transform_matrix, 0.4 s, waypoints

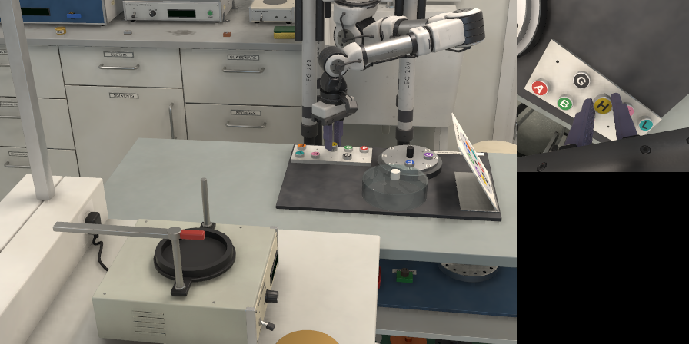R 601 -36 63, 0 1 -100, 77 -64 -1, 23. Camera 2354 98 909, -87 -17 -47, -17 98 -4
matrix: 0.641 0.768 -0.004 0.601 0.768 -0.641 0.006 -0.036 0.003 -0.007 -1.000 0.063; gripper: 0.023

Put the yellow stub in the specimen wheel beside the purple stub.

matrix: 0.634 0.773 -0.003 0.595 0.773 -0.634 0.006 0.037 0.003 -0.006 -1.000 0.088; gripper: 0.000
